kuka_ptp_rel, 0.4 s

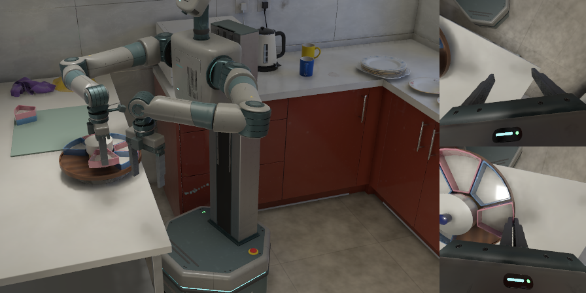R joints 88 4 -85 89 -92 94 -76, 566 94 121, 0 0 -100, 32 95 0, 4. L joints 100 62 -92 111 -83 95 -116, 544 373 180, 0 0 -100, -26 97 0, 104. Torso joints 674. Base. Camera 1265 1701 1104, -53 -70 -48, -79 61 0

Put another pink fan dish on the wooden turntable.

R: PTP_REL {A1 -1.40, A2 0.12, A3 -1.03, A4 0.17, A5 -1.33, A6 -1.19, A7 -0.49}
R: GRIP(0.0)
